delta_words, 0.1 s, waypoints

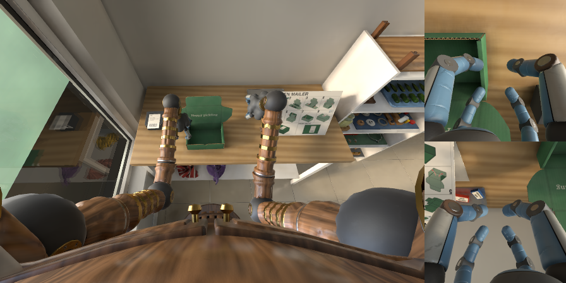R 227 697 574, -1 82 57, -72 -41 57, 45, tips 0 -32 179, 32 0 179, 0 32 179, -32 0 179. L -189 879 527, 0 100 2, -68 2 -73, 66, tips 0 42 178, 43 0 179, 0 -43 179, -42 0 178. Base. Head -1 62. Camera 1835, 0 88 47, 100 0 0

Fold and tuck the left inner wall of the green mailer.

R left 1 down 1 tipaway 0 open 1t500499500i500501500m500500500r500500500 L left 1 down 7 away 4 close 1t500499500i500500500m500500500r500500500 B501500500 E501500
